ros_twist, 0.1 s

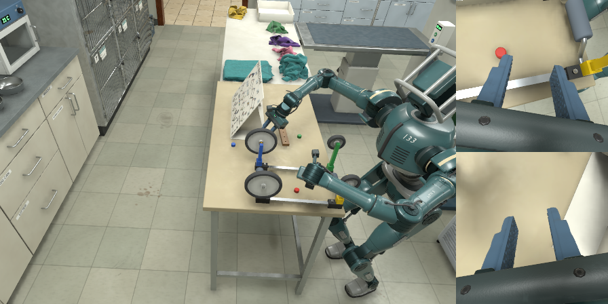R 533 -359 925, 50 -4 -87, 33 -92 23, 34. L 474 40 983, -42 -53 -74, -77 63 -1, 43. Base. Camera 1044 807 1882, -20 -73 -66, -97 24 4

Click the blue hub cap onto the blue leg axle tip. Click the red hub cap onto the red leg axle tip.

right_twist: {linear: {x: 0.197, y: -0.074, z: -0.083}, angular: {x: 0.47, y: -0.57, z: -1.07}}
right_gripper: {position: 0.034}
left_twist: {linear: {x: 0.043, y: -0.151, z: -0.141}, angular: {x: 0.51, y: -0.40, z: -0.27}}
left_gripper: {position: 0.043}
cmd_vel: {linear: {x: 0.000, y: 0.000}, angular: {z: 0.00}}
